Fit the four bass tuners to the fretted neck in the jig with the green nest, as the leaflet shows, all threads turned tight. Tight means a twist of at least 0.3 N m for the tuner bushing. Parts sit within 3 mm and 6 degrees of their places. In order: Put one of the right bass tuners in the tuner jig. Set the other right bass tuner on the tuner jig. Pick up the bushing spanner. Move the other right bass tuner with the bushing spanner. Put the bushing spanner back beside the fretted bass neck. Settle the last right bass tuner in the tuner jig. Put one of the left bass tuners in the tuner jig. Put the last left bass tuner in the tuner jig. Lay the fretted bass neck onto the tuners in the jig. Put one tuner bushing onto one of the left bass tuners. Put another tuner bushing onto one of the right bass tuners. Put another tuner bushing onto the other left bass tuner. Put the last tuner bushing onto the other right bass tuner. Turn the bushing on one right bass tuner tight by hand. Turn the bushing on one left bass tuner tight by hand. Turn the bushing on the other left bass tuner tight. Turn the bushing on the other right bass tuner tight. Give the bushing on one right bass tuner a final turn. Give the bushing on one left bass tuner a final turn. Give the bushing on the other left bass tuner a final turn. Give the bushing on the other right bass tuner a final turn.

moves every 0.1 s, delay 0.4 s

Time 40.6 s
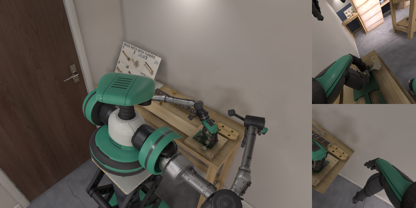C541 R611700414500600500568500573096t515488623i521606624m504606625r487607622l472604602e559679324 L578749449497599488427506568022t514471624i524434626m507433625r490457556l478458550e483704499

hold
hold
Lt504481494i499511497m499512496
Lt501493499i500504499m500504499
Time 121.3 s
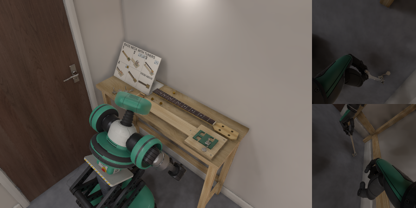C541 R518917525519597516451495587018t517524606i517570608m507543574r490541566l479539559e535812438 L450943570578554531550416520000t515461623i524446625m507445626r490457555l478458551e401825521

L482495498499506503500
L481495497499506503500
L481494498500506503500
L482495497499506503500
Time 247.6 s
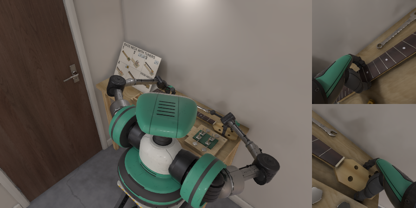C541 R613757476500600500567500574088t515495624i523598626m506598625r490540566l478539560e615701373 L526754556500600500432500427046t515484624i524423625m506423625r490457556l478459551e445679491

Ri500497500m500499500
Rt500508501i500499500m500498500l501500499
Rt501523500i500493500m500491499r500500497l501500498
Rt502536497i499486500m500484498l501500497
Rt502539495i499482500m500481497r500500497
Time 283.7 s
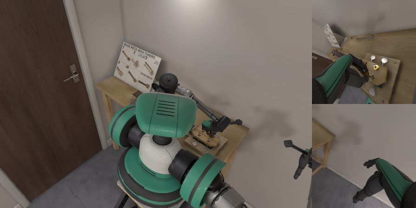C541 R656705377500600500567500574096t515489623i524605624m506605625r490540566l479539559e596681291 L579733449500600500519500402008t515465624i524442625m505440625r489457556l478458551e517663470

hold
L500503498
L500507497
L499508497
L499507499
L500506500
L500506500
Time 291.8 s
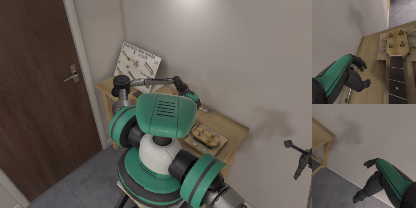C541 R656705377500600500567500574096t515489623i524605624m506605625r490540566l479539559e596681291 L557733509500600499400500494033t515478624i524429625m506429625r490460566l479461559e451680492

L482500551504461495500
L482499551503461495500
L482501550502460494500
L482500551502460494500
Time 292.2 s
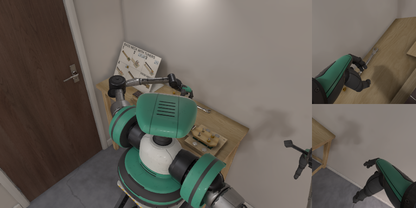C541 R656705377500600500567500574096t515489623i524605624m506605625r490540566l479539559e596681291 L550733530505600504418506442033t515478624i524429625m506429625r490460566l479461559e446679491

L482502551501460493500
L482504551501461493500e524502505
L484516548500463494500e531504505
L485527544498466495500
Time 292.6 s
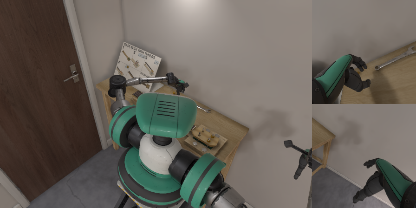C541 R656705377500600500567500574096t515489623i524605624m506605625r490540566l479539559e596681291 L541733553510599510467513406033t515478624i524429625m506429625r490460566l479461559e449680492

L490527531498475497500
L494516516499486499500
L499505505
L499501501500498500500
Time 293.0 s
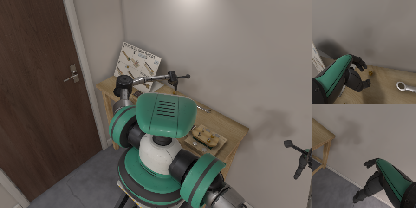C541 R656704377500600500567500574096t515489623i524605624m506605625r490540566l479539559e596681291 L536739570514598514512512401033t515478624i524429625m506429625r490460566l479461559e460682494

L500500500
hold
hold
hold
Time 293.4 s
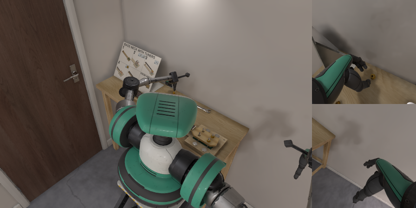C541 R656705377500600500567500574096t515489623i524605624m506605625r490540566l479539559e596681291 L534743575513598514524511404033t515478624i524429625m506429625r490460566l479461559e465684494

hold
L504513504498500502500
L507525507496499504500
L507531507
L504526504
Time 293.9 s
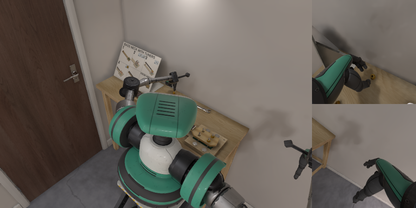C541 R656705377500600500567500574096t515489623i524605624m506605625r490540566l479539559e596681291 L534743575513598514525511404033t515478624i524429625m506429625r490460566l479461559e465684494

L501519501500500501500
L500513500
L499506500
hold
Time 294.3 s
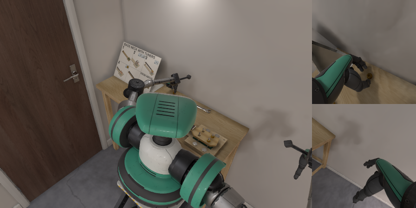C541 R656705377500600500567500574096t515489623i524605624m506605625r490540566l479539559e596681291 L536753577509599510525508404033t515478624i524429625m506429625r490460566l479461559e473689494

hold
hold
hold
hold
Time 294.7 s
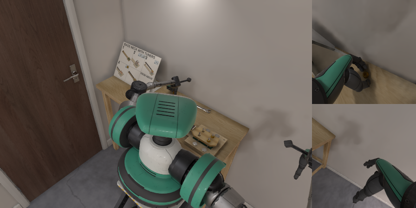C541 R656704377500600500567500574096t515489623i524605624m506605625r490540566l479539559e596681291 L536756577509599510525508404032t516477624i524429625m506429625r490460566l479461559e475691493

L499501500t499501501
L499498500
hold
L499498500
hold
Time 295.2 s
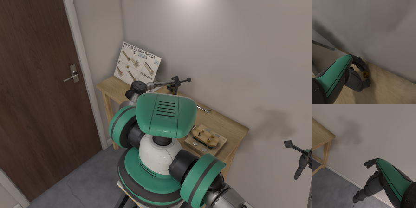C541 R656705377500600500567500574096t515489623i524605624m506605625r490540566l479539559e596681291 L536756577509599510525508404032t515477624i524429625m506429625r490460566l479461559e475690493

hold
Lt501500499
Lt501493499i500504500m500504500
hold
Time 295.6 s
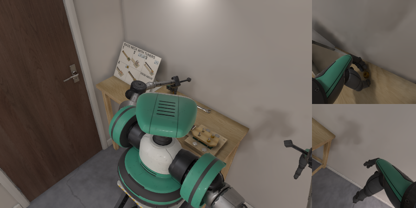C541 R656705377500600500567500574096t515489623i524605624m506605625r490540566l479539559e596681291 L536755577509599510525508404034t514478625i524429625m506429625r490460566l479461559e474690494

Lt500496500m500504500
Lt500497500i500503500m500504500
Lt500497500i500503500m500504500
Li500503500m500504500
Lt500497500i500503500m500504500
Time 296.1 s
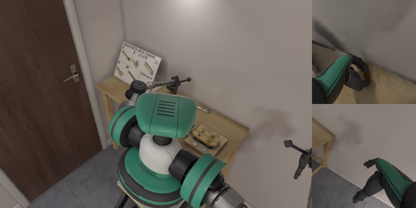C541 R656705377500600500567500574096t515489623i524605624m506605625r490540566l479539559e596681291 L536755577509599510525508404024t515472624i524432625m506433625r490460566l479461559e474690493

Lt499497500i500503500m500504500
Lt499497500i500503500m500504500
Lt500499500i500504500m500504500
Lt500502500m500499500
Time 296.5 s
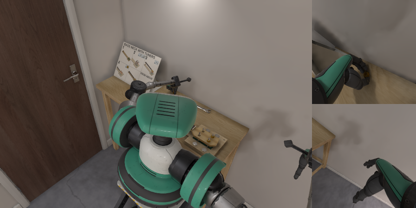C541 R656705377500600500567500574096t515489623i524605624m506605625r490540566l479539559e596681291 L536755577509599510525508404018t516469624i524436625m506438625r490460566l479461559e474690493

Li500504501
Li500504501
Li499505500
L500500500i499507499
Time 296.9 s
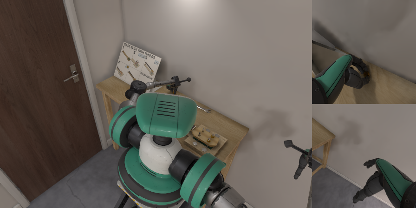C541 R656705377500600500567500574096t515489623i524605624m506605625r490540566l479539559e596681291 L536755577509599510525508404014t515469624i524440625m506440626r490460566l479461559e474690494

Lt500497500i499503499m500501500
Lt501490498i499504499m500504499r500499498l500500499
Lt501488497i499504498m500505498r500500497l501500497
Lt501488497i499506498m500505498
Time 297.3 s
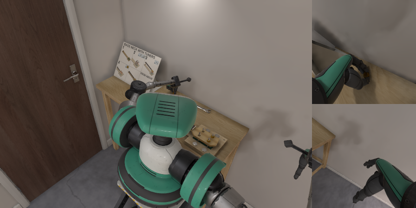C541 R656705377500600500567500574096t515489623i524605624m506605625r490540566l479539559e596681291 L536755577509599510525508404015t515471624i524444626m506439625r490460566l479461559e474690494

Lt501488496i499508497m500505498r500500497
Lt501486496i498508497m500506498r500500497l501500497
Li498508497
Lt502486496m500507497r500500497
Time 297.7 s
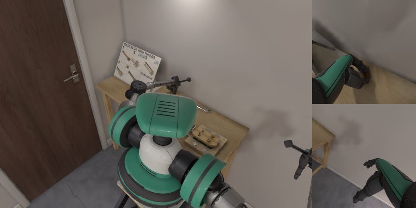C541 R656705377500600500567500574096t515489623i524605624m506605625r490540566l479539559e596681291 L536755577509599510525508404010t515468624i524444626m506441625r490460564l479461558e474690493

Li498508497r500499497l500500498
hold
hold
Lt502484495i498509497m499508497r500499498l500499499
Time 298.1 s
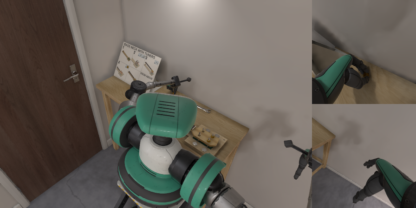C541 R656705377500600500567500574096t515489623i524605624m506605625r490540566l479539559e596681291 L536755577509599510525508404009t515467624i524445625m506441625r490460561l479461554e474690493

Lt502485495i498508497m499507497l500499499
hold
Lt502483495i498509497m500508497r500499499l500499499
Lt502485495
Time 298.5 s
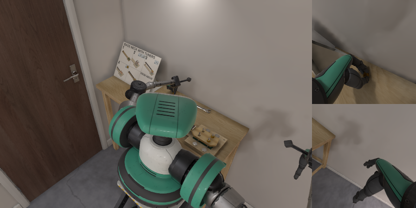C541 R656705377500600500567500574096t515489623i524605624m506605625r490540566l479539559e596681291 L536755577509599510525508404009t515467624i524445625m506441625r490459558l479461553e474690493

L499499500t503482494i498510496m500509496l500499499
L499488497t503480493i497512495m500510495r499499499e494490501
L499475492t503483494i498510496m500509496
L501462481t502485495i498507497m500508496l500499500
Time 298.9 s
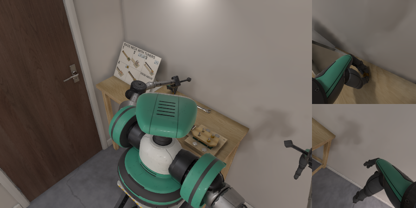C541 R656705377500600500567500574096t515489623i524605624m506605625r490540566l479539559e596681291 L536755577509599510525508404008t515467624i524445626m506441625r490458557l478459551e474690493

L503461470t503483494i498508497m499509495
L510467458498501501500t503481494i498509497m499511495
L517476448497501502500t503480493e493487500
L524484442496502503500t503479493i497511496m500512495e500487499
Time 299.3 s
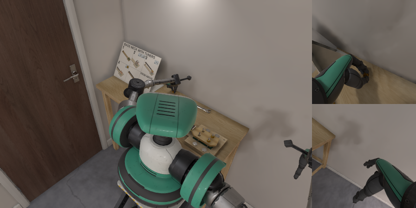C541 R656705377500600500567500574096t515489623i524605624m506605625r490540566l479539559e596681291 L536747574509599511525508404008t515466624i524447625m506441625r490457556l478459551e470685494

L526490439495503504500m500513494e507489499
L526493437495503505500
L527493437495503505500
L526494437496503504500
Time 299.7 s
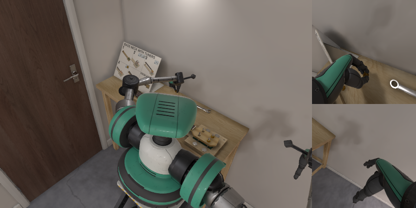C541 R656705377500600500567500574096t515489623i524605624m506605625r490540566l479539559e596681291 L542736554507599508524506403007t515465624i524447626m506440626r489457556l478458551e465679494

L526494436496502503500e525495498
L525496435497501502500e528493496
L524498435e530495495
L523498434e533497493
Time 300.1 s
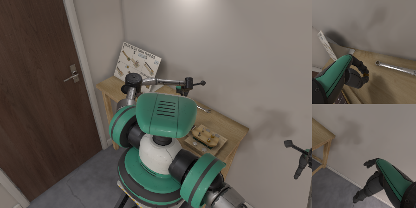C541 R656705377500600500567500574096t515489623i524605624m506605625r490540566l479539559e596681291 L553733526501600502519502402007t514466624i523448625m507440626r489457556l478458551e471677494

L522501434e534500492
L523498435t504479492i498509496e539491487
L522499435e542478481
L520498438e543474476
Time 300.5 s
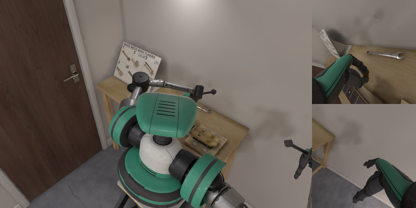C541 R656705377500600500567500574096t515489623i524605624m506605625r490540566l479539559e596681291 L561733503500600501519501402007t514466624i523448625m507440626r489457556l478458551e482675492

L518498445i498508497e538477475
L512499463e526485481
L506500481e513490489
Le504494496
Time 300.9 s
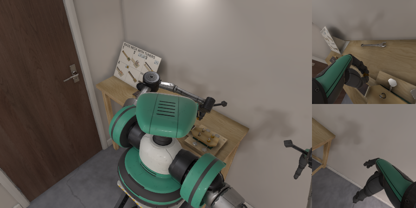C541 R656705377500600500567500574096t515489623i524605624m506605625r490540566l479539559e596681291 L570733477500600501519501402007t515466624i524448625m507440626r489457556l478458551e498669485

L500499499t503486495i499505498m498511494e501494497
L500499500t503486496e501496498
Le499496499
Lm500511495
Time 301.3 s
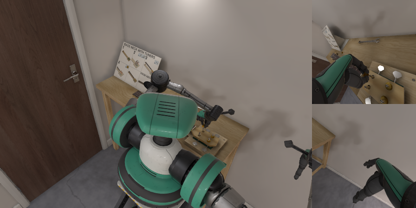C541 R656705377500600500567500574096t515489623i524605624m506605625r490540566l479539559e596681291 L574732467500600500519500402007t515465624i524447626m507440626r489457556l478458551e506664480

hold
hold
hold
hold
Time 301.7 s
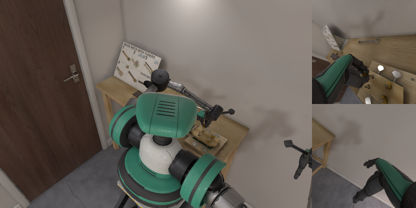C541 R656705377500600500567500574096t515489623i524605624m506605625r490540566l479539559e596682291 L574733467500600500518500402007t517466624i525447626m505441625r489457556l478458551e506663479

L501506502
L501511504t500486495m500511494
L501511504
L500508502
L500507501
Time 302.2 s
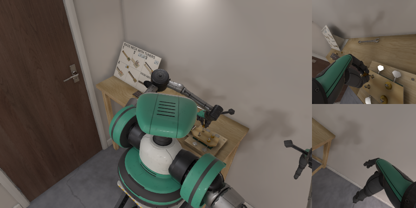C541 R656705377500600500567500574096t515489623i524605624m506605625r490540566l479539559e596682291 L574732467500600500518500402007t517466624i525447626m505441626r489457556l478458551e506663479

L500506500
L500503500
Lt500485495
Lt500486495
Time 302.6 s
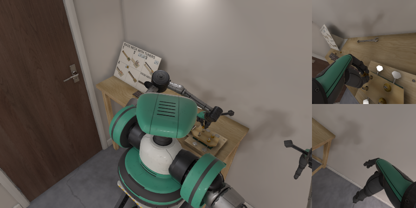C541 R656705377500600500567500574096t515489623i524605624m506605625r490540566l479539559e596682291 L574737468500600500518500402007t516466624i525447626m505441625r489457556l478458551e506665480

hold
hold
L500506500
L500511500
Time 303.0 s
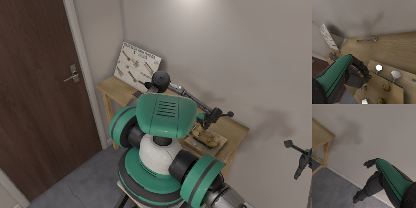C541 R656705377500600500567500574096t515489623i524605624m506605625r490540566l479539559e596682291 L574738468500600500518500402007t516466624i525447625m505441625r489457556l478458551e506665480

L499514500
L499512500
L499510500
L500508500500504500500
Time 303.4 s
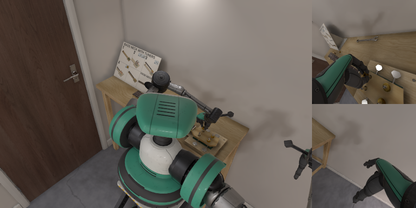C541 R656705377500600500567500574096t515489623i524605624m506605625r490540566l479539559e596682291 L574739468500600500519500402007t516466624i524448625m505441625r489457556l478458551e507667480

L500505500500523500500t500484495m500512494e487495507
L500502500500544500500t500482494e472488514
L500501499499557500500t500479493i498506498m500512494
L499501499499560500500t500478492m500513494e453492520
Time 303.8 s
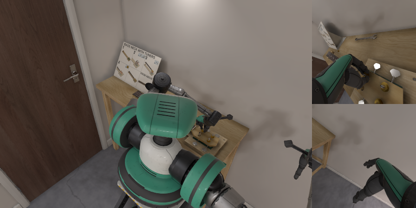C541 R656705377500600500567500574096t515489623i524605624m506605625r490540566l479539559e596682291 L574744468500600500518500402007t516466624i524448625m505441625r489457556l478458551e507669480

L499502499499561500500
L499502498499560500500e452499515
L498502498499556500500
L498502499498552500500e469495505
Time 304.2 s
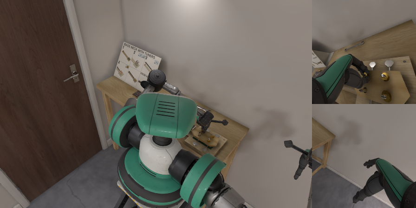C541 R656705377500600500567500574096t515489623i524605624m506605625r490540566l479539559e596681291 L575744468499600500451500413007t516467624i524448625m506441625r489457556l478458551e494665486

L498502499498546500500
L498502499499540499500e491497500
L498502500499535499500e490513505
L499502500499534500500e491532509
